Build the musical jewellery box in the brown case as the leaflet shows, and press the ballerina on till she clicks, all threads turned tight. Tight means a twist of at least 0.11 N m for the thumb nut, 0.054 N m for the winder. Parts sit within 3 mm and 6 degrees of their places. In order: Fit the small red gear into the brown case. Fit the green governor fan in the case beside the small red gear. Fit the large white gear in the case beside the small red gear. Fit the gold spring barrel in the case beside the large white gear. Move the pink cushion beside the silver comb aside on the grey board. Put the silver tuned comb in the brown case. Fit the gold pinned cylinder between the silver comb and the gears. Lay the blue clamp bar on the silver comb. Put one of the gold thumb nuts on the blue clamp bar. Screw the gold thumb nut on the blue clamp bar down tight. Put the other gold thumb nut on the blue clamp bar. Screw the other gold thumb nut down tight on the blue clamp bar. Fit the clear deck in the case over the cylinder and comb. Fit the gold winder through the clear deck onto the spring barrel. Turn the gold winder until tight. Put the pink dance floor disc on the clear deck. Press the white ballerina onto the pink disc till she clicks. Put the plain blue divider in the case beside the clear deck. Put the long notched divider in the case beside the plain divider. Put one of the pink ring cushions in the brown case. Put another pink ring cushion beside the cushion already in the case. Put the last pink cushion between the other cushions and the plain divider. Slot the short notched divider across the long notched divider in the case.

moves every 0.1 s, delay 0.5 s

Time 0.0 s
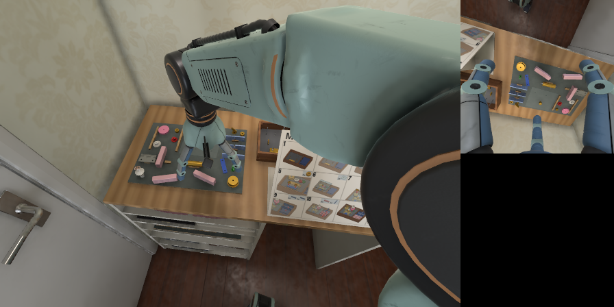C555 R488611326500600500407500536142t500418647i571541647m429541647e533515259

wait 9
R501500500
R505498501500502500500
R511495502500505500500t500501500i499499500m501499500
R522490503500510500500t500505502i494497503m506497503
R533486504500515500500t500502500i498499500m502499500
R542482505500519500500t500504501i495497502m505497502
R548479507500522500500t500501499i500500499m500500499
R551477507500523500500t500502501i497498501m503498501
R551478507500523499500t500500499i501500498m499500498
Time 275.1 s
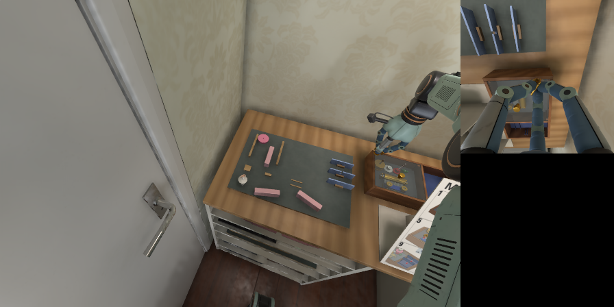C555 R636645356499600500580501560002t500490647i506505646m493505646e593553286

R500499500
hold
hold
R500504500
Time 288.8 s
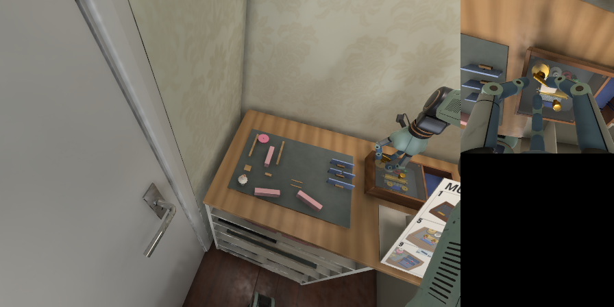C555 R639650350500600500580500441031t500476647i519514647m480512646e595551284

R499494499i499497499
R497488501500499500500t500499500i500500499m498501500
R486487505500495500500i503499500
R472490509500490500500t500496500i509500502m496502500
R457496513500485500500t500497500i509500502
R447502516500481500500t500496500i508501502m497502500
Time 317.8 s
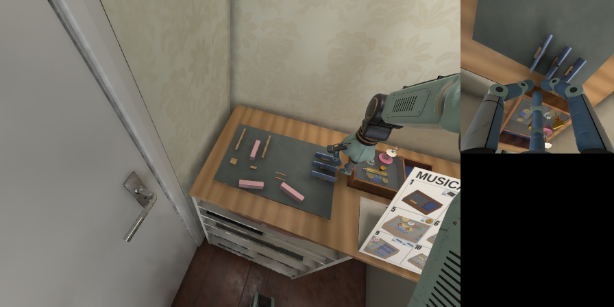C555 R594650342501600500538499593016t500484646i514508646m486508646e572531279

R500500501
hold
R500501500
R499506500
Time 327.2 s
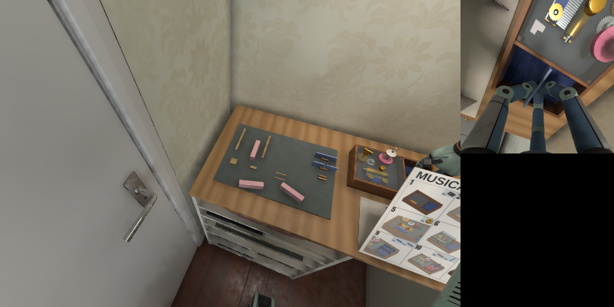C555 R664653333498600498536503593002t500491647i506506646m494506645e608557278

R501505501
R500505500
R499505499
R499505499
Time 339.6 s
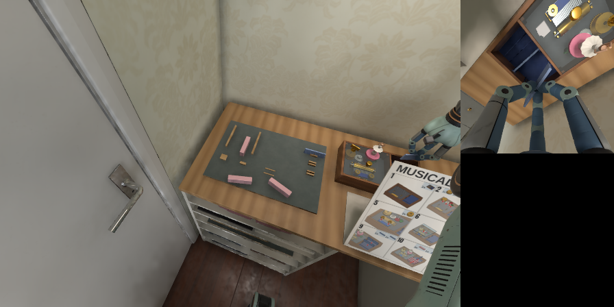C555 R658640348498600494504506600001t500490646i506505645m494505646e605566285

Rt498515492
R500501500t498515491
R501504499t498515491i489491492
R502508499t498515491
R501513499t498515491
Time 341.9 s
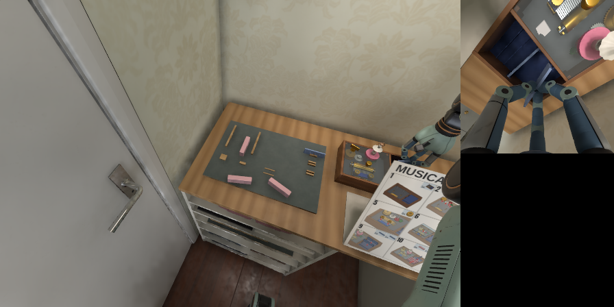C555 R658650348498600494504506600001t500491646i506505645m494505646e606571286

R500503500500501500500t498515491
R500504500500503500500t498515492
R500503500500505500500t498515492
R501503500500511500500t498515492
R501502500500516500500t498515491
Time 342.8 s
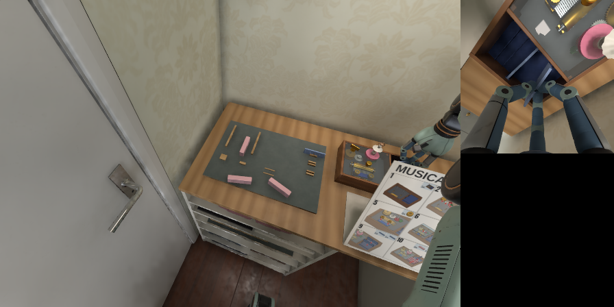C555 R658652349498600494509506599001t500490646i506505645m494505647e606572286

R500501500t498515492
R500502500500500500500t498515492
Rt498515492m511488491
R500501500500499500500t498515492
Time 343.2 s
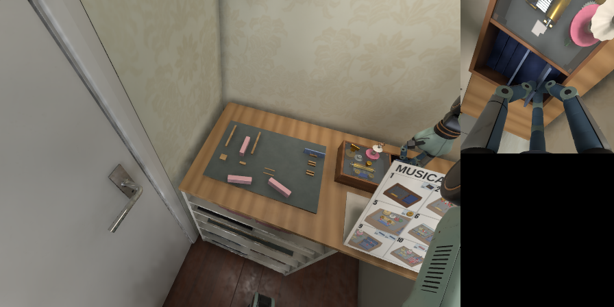C555 R658652348496600495536506593001t500491646i506505645m494505647e607573286

R499501499t498515491
R499501498t498515491
R499500498t500513493i486491491m515490489
R499500497
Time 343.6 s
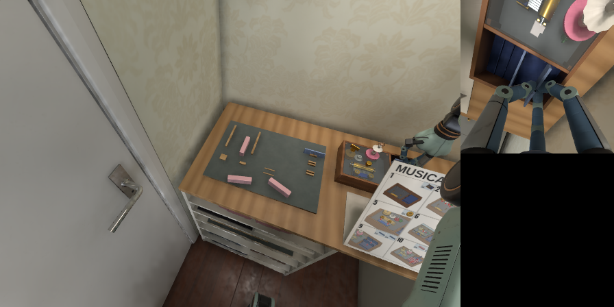C555 R659653348496600495540506592001t500490646i506505645m494505647e607573286

R499500497
R499501497
R499501498
hold
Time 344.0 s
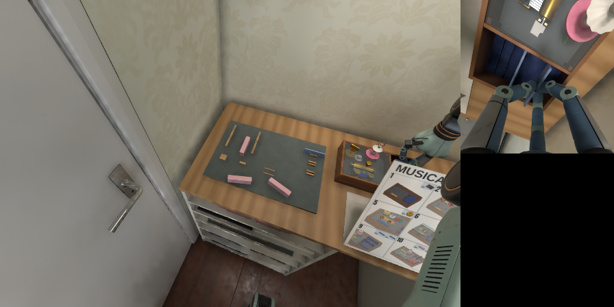C555 R658653348496600495539506592001t500491646i506505645m494505646e607572286

hold
hold
R500502500
R500504501
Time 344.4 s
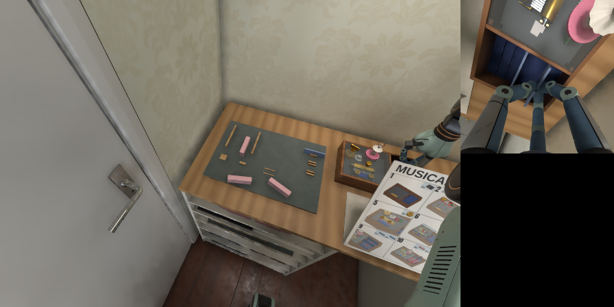C555 R658653347496600495539506592001t500491646i506506645m494506646e606570285

R500505501
R500506501
R500506500
R499505499
R499505498
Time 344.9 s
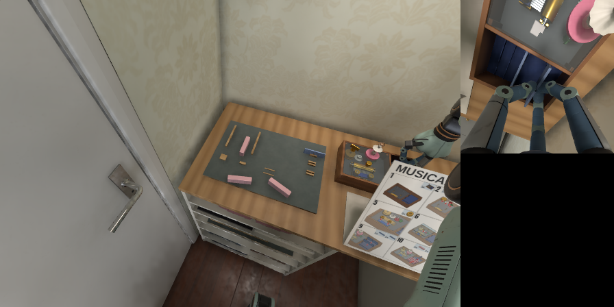C555 R658654348496600495539506592001t500491646i506505645m494506646e607571286

R499505498
R499506498
R499506498
R499506498
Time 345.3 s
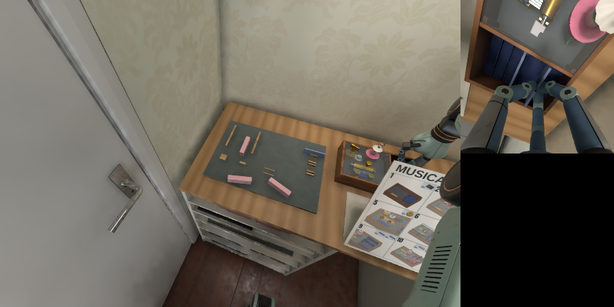C555 R658656348496600495539506592001t500491646i506505645m494506646e607573286

R500499500500500500500
R500497500
hold
hold
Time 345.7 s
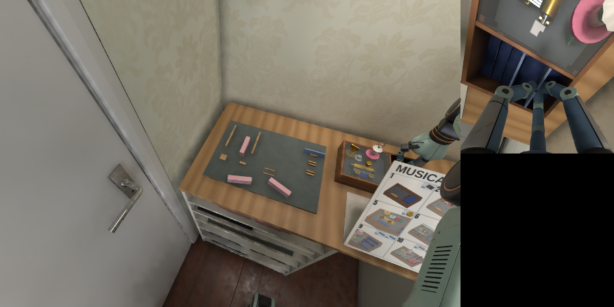C555 R658658348496600495539506592001t500491646i506506645m494506646e607573286

hold
R500500500
R500502500
R500504500
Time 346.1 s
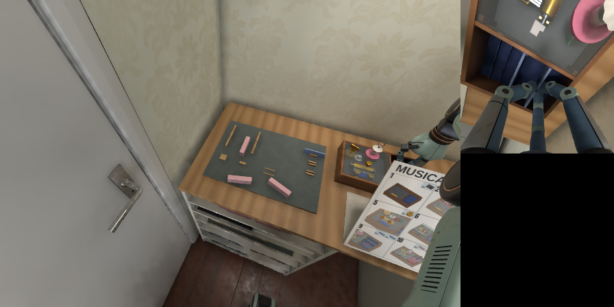C555 R658658348496600495539506592001t500491646i506506645m494506646e607573286

R500505500
R500504500
R500502500
hold
hold
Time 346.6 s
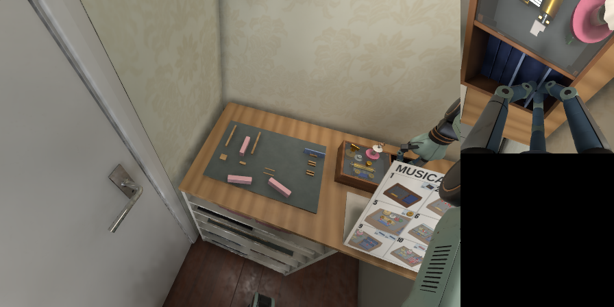C555 R658658348496600495539506592001t500491646i506506645m494506646e607574286

Rt500508496i492494495m509493494
Rt500501499i499499499m502499499
Rt500498500i501501500m499501500
Rt500497500i503502500m497502500
Rt500493500i506503500m493503500
Rt500492500i507502501m493502500
Rt500495500m493501500
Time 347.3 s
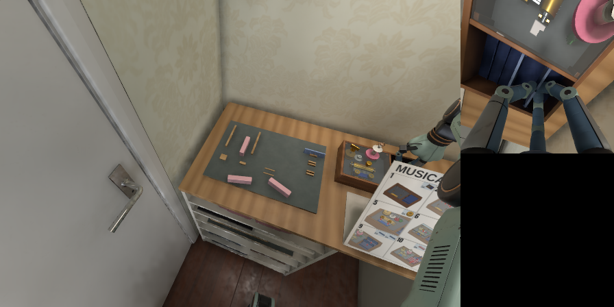C555 R658660348496600495539506592001t500491646i506506646m494506646e607575286

Rt500499500i504500501m496500500
hold
hold
R500494500
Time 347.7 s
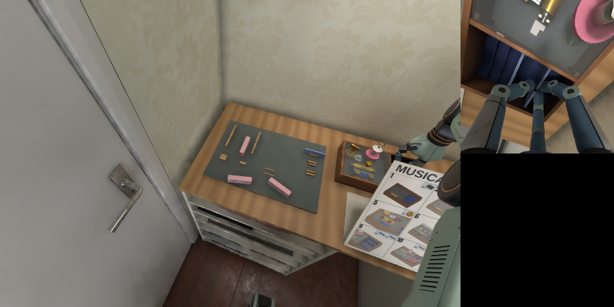C555 R658660348496600495539506592011t500485647i510508646m490508646e607575287

R500487500
R500479500
R500474500501500499500
R500480500503500498500
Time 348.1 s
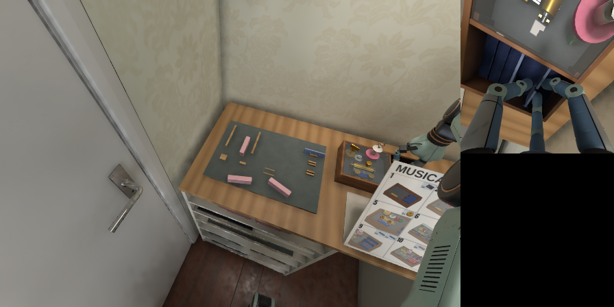C555 R658660348496600495539506592019t500482647i515508647m485509646e607575287

R500488500504500497500
R500495500503500497500
hold
hold
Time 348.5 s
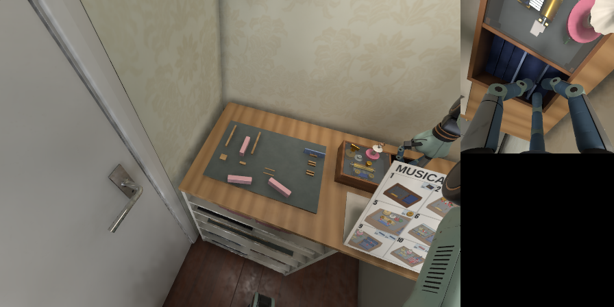C555 R658653348496600495539506592019t500483647i515508647m485509646e607572286

hold
Rt500499500i501501500
Rt500491503i508505503m492505503
Rt500471506i526515506m474515506
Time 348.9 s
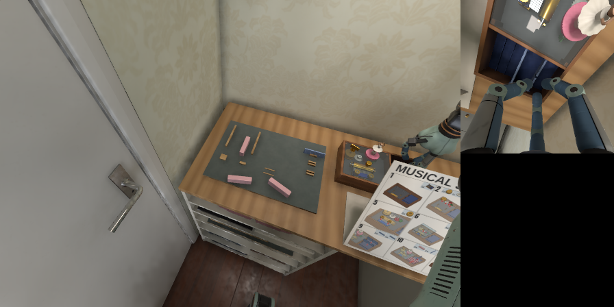C555 R658648348500600500539500592019t500483647i515508647m485509646e605563284

Rt500450503i544525503m456525503
Rt500449498i547527497m454527497
Rt500466495i533519494m467519494
Rt500481495
hold
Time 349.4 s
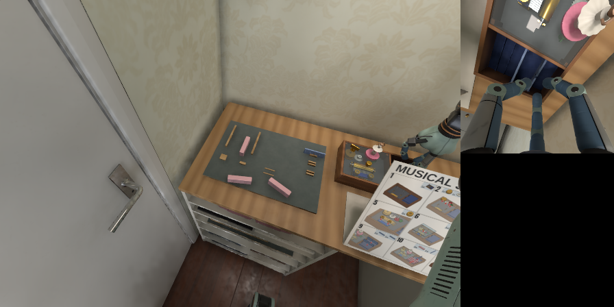C555 R658648348500600500539500592029t500477648i519511648m481511648e605563284

hold
R499494500t500499500
R498485500t500502500m501500500
R494472501t500507501i495497502m506497502
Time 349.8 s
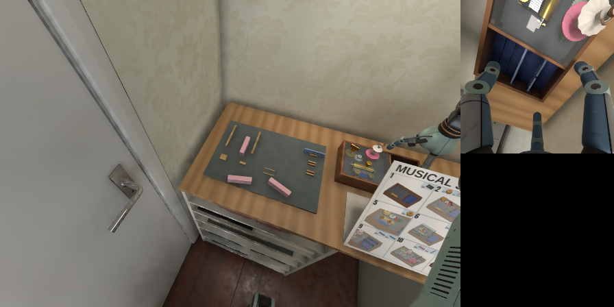C555 R658648348500600500539500592139t500423648i567539648m433539648e604563284

R489463503500501500500t500505500i497498500m503498500
R482466504t500502500i496498501m503498501
R477474506500502501500t500505501i492495502m508495502
R474483507500503501500t500503499i498499499m502499499
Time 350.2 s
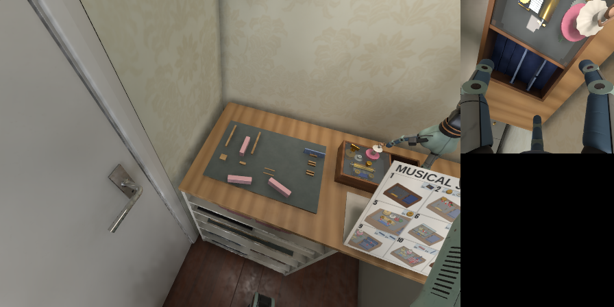C555 R658647348500600500539500592142t500417647i570540647m430541647e604562284

R474489507t500503499
R474494507500502500500t500502499i501501498m499500498
R475497507500502500500t500503500i498499499m502499499
R474499507500502500500t500504500m503498500
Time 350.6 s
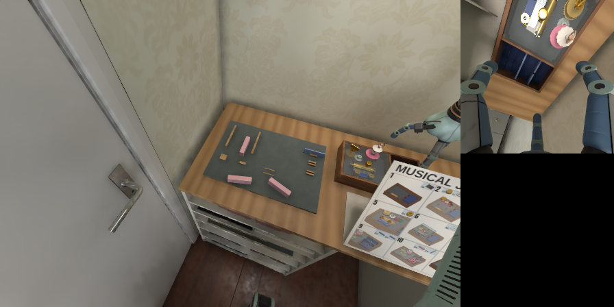C555 R652633350500600500540500592138t500422647i566538648m434538648e601554282

R474500506500503500500t500504500i497498500m504498500
R474500505t500503500i496498500m504498500
R474500504500502501500t500508500m504498500
R473499503500503501500i496498500m504498500
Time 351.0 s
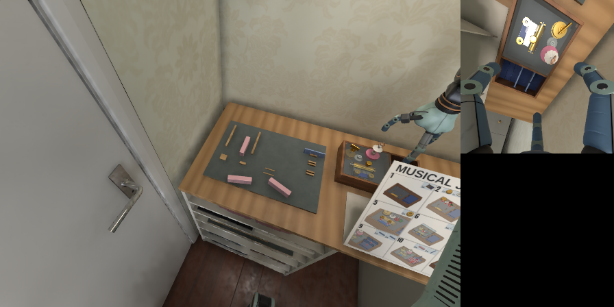C555 R641629353500600500544500590130t500427647i563537647m437536647e594548282

R472500502500503500500t500507500i492495500m504498500
R471500501500502500500t500505500i496498500m504498500
R471500499499502500500t500506500i493496500m504498500
R470499498500503500500t500505500i496498500m504498500
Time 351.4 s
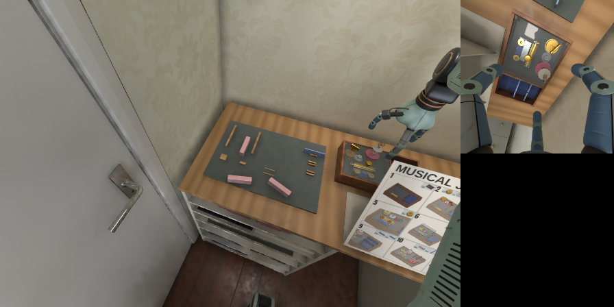C555 R630629355501600500546499589120t500432647i559534647m442534647e588543283

R470500497500503501500t500506500m509495500
R469500495500503501500t500505500i496498500m504497500
R468500494500503501500t500506500i496498500m508495500
R467499492500503500500t500505500i496498500m504497500
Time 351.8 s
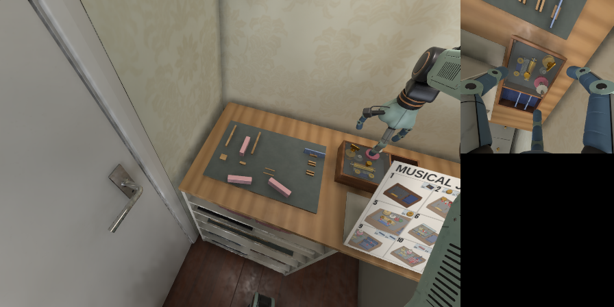C555 R616628356501600500550500586105t500441647i553530647m446531647e581537282

R467500490500503500500t500506500i492495500m504498500
R466500489500503500500t500504500i496497500m504498500
R465500487499503501500t500504500i492495498m504498500
R464499485499503501500t500505498i496497500m504497500
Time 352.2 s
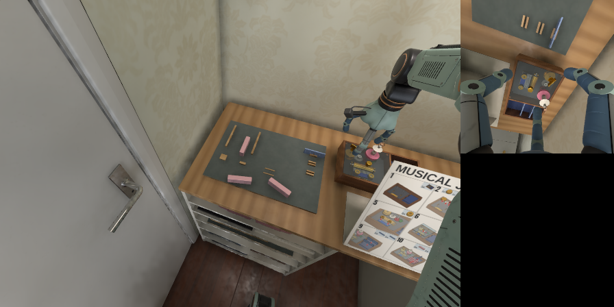C555 R602628354500600500554500584091t500448647i547528647m453527647e574532279

R464500484500503500500t500505496i496498498m504497499
R464500484500504500500t500505495i495497495m504497498
R464500484500504501500t500504494i495497494m507496493
R464501484500503501500t500505494i496498494m505498494
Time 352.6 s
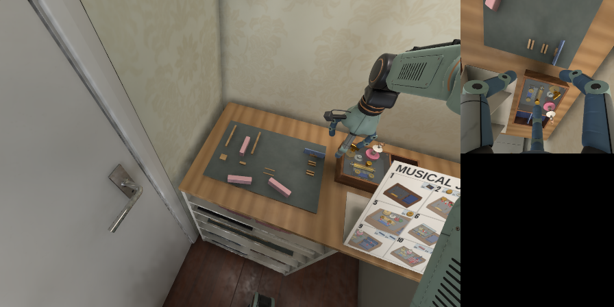C555 R588628349500600500558500581079t500454647i541524646m458524647e568526275

R463504484500503501500t500505494i496498494m504498494
R464510484499503500500i496498494m504498494
R465518485499503500500i496498494m504498494
R469531487500503501500i496498496m504498494
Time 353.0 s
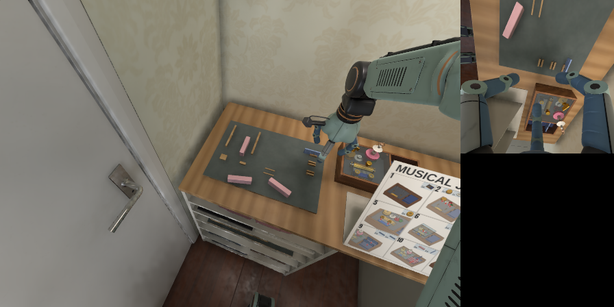C555 R574628343501600500562499578066t500460642i535520643m463521645e563521271

R475540489500503501500t500501499i497498498m504498497
R485540493t500502497
R493534497t500503498
R497524499t500501500i498499499m502499499
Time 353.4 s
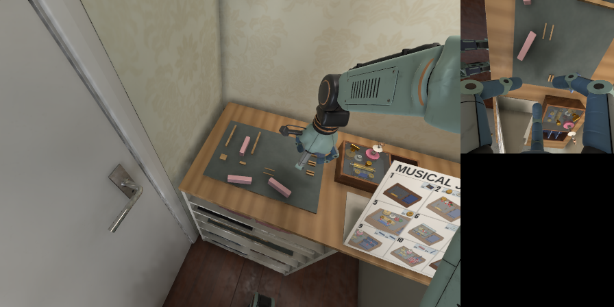C555 R558632336501600500565499576053t500466636i530517635m470518637e557518266

R499514499t500503501i494497498m505497498
R500506499t500501500i498499499m501499499
Rt500504498i496497498m504497498
Rt500501499i503502501m497501501
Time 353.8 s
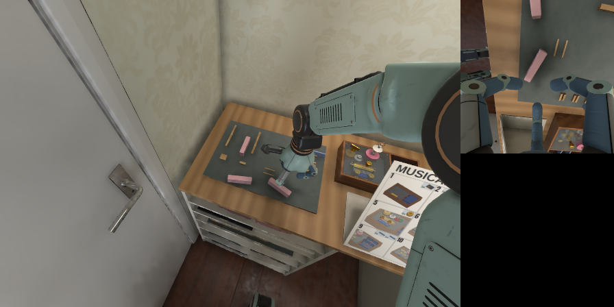C555 R549649332500600500568500573046t500468633i526515633m474515633e553523273

Rm497502501
R500501500t500499500
R500506500i502501501
R500513500
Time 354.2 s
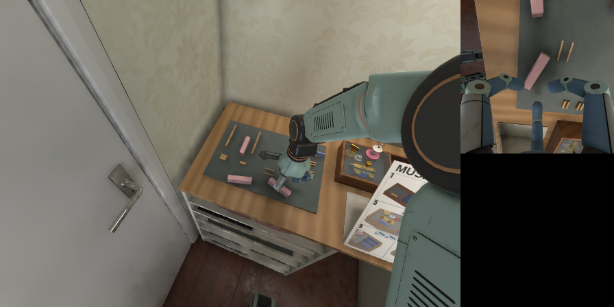C555 R549653332500600500568500573040t500470633i523513631m477513631e553525276

R500520499
R499523499
R499519499
R500513500
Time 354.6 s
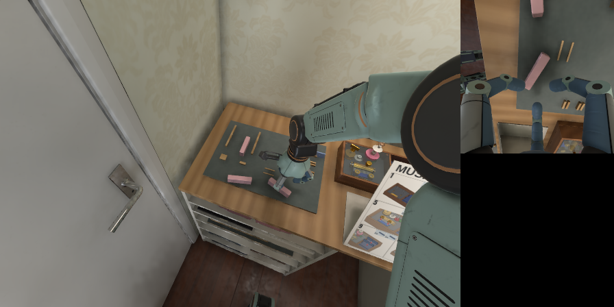C555 R548653332500600500568500573043t500470633i525515632m474515632e553525276

R501506500
hold
R500500500
Rt500506500i496497500m504498500
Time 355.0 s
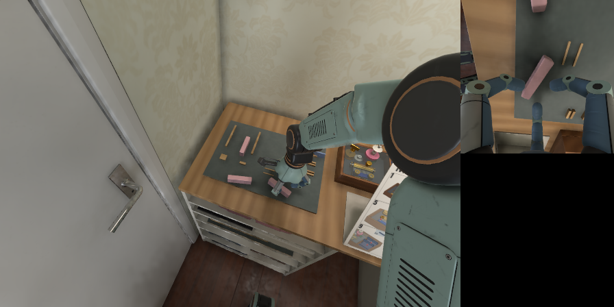C555 R548662332500600500568500573044t500470633i526515633m474515632e553529280

hold
Ri496498500m504498500
Rt500503500i496498500m504498500
Rt500503500i496498500m504498500
Ri496498500m504498500
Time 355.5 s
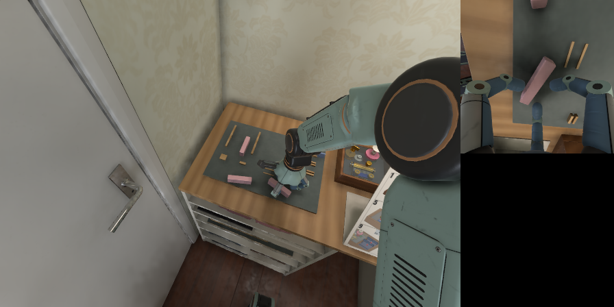C555 R548664332500600500568500573044t500470633i526515633m474515632e552531282

Rt500503500i496498500m504497500
Rt500498500i496498500m504497500
Ri496497500m504497500
Ri496497500m504498500
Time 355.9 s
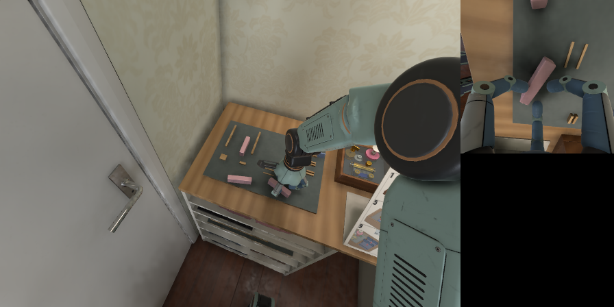C555 R548664332500600500568500573033t500476633i522512633m478513632e552531282

Ri496497500m504498500
Ri495498500m504498500
Ri495498500m504498500
Ri495497500m504498500
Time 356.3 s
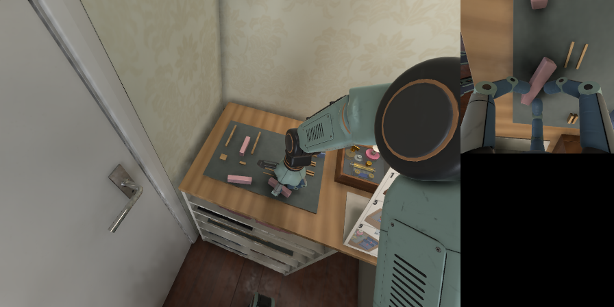C555 R548664332500600500568500573024t500479633i517510633m483510632e553531282

Ri495497500m504497500
Ri500499499m504497500
Rm504497500
Rm505497500
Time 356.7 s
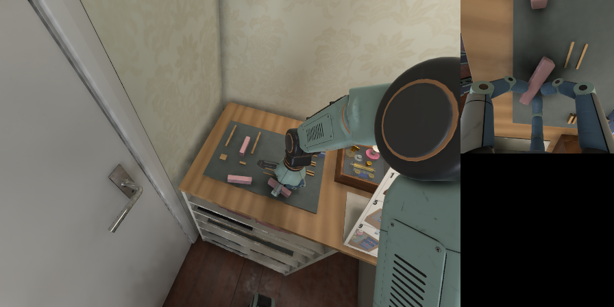C555 R548664332500600500568500573019t500476633i512507633m488507632e552531282

Rt500504499i498498499m501498498
Rt500507498i494497497m504496496
Rm503496495
Ri495496497m504496496
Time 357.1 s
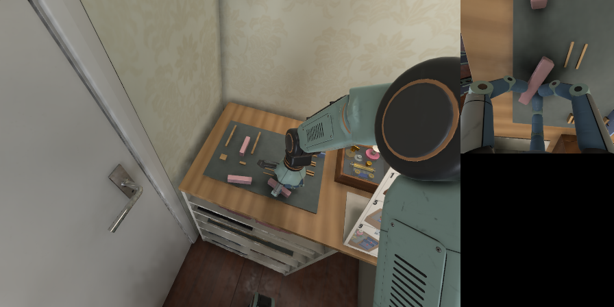C555 R548664332500600500568500573014t500475633i508506634m491506633e552531282

Ri497495497
hold
hold
R500494500
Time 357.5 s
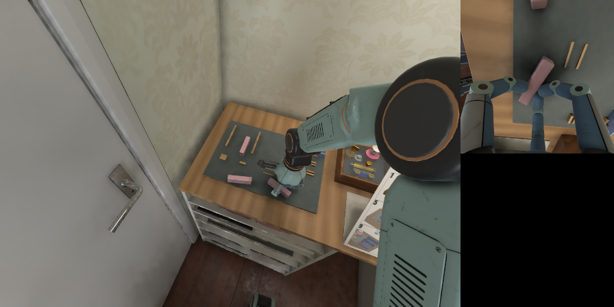C555 R548664332500600500568500573012t500476633i507506632m494506633e553530282

R500484501
R503469502500502500500
R507457504500506500500t500507497i495496497m504496496
R518452509499515500500
R530454516498524500500t500508496i494495496m506495495
R542468523497533500500t500508495i494495495m506495494
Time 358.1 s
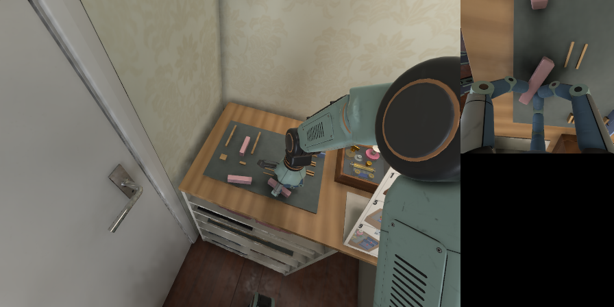C555 R548663332500600500568500573011t500476633i507506632m494506633e553530281

R551482528496540500500
R557494528495544500500
R559499524496546499500
R561500517496548497500
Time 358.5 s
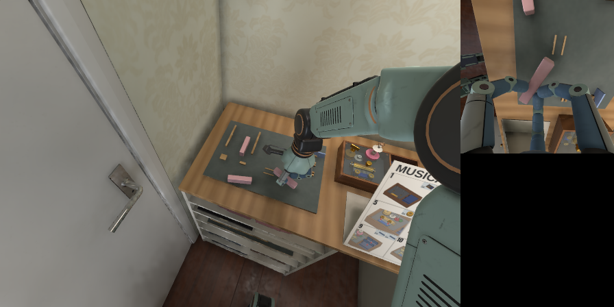C555 R552646334500600500576500565011t500476634i506505632m494505632e555522273

R561500509495549496500
R562501501495550496500
R562501493495550495500
R560500484495548494500
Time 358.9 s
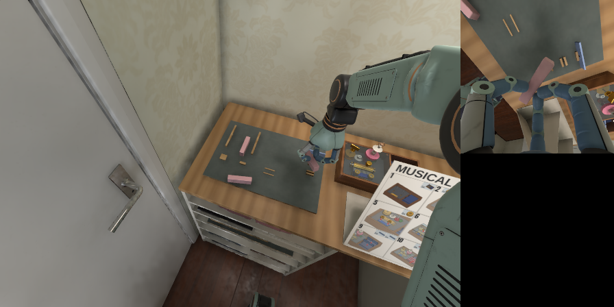C555 R573637344498600495599503515010t500476634i506505631m494505632e563526276

R557500476495546494500
R556501471495546494500
R555502469494544494500
R551506470494541494500
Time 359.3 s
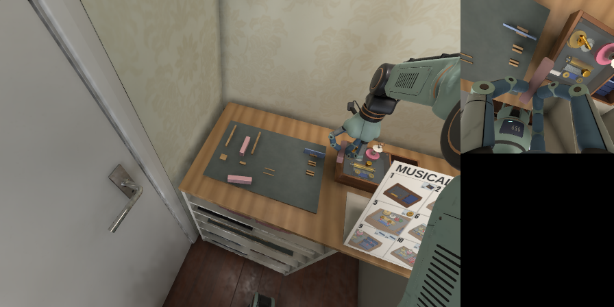C555 R599637348496599489583497444010t500476634i506505631m494505632e575536282

R547512472495537493500
R535519479496528494500
R522523487497518496500
R511520494498509498500
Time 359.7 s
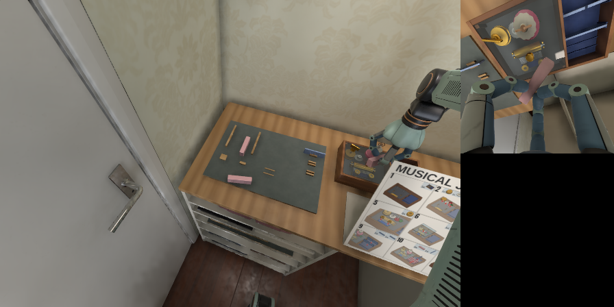C555 R625637339494599485525487404010t500476634i506505631m494505632e587540280

R504513498499503499500
R501507500
R500502500
hold
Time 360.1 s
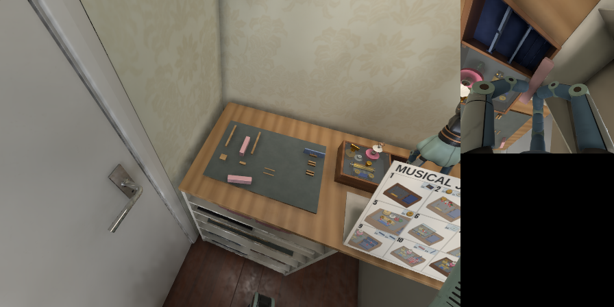C555 R644642327493598481472480406010t500476634i506505631m494505632e598545278

hold
R500502500504502503500
R500504499508504506500
R501506498508503506500
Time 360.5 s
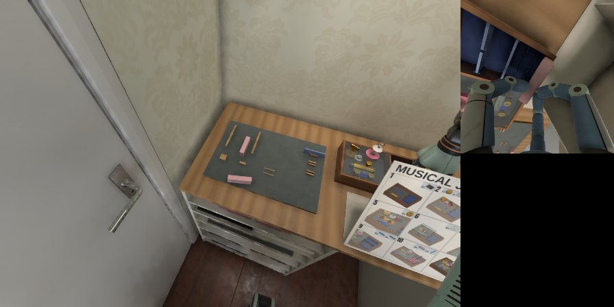C555 R647648325493598479463478410010t500476634i506505631m494505632e601549279

R501506498506502505500
R501505499
R502504499
R502503499500500499500
